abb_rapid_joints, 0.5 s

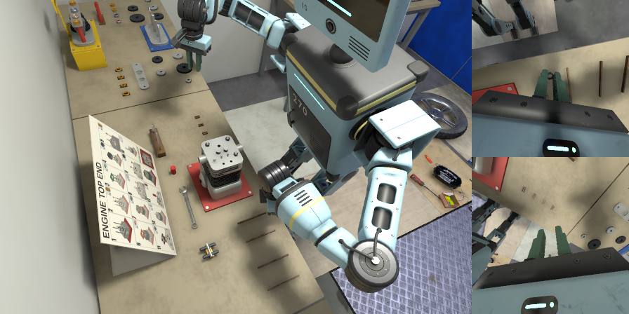R joints 118 66 -78 116 -76 107 8, 397 -328 282, 0 1 -100, 71 -71 -1, 21. L joints 98 50 -95 131 -94 91 58, 306 206 72, -18 8 -98, 40 91 0, 12. Torso joints 469. Base. Camera 653 502 920, -30 -51 -81, -91 40 8
T_ROB_R: MoveAbsJ [118.1,65.9,-77.7,116.3,-76.1,107.0,8.0], vmax, fine, tool0;
T_ROB_R: g_MoveTo 21.0;
T_ROB_L: MoveAbsJ [97.6,49.8,-95.1,131.1,-94.3,90.7,58.0], vmax, fine, tool0;
T_ROB_L: g_MoveTo 12.1;
Set_torso [469.4];
Set_base [0.0,0.0,0.0];

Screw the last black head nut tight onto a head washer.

T_ROB_R: MoveAbsJ [118.0,65.9,-77.7,116.4,-76.1,107.0,8.0], vmax, fine, tool0;
T_ROB_L: MoveAbsJ [109.4,40.4,-85.9,118.6,-75.1,92.6,94.4], vmax, fine, tool0;
T_ROB_L: g_MoveTo 0.0;
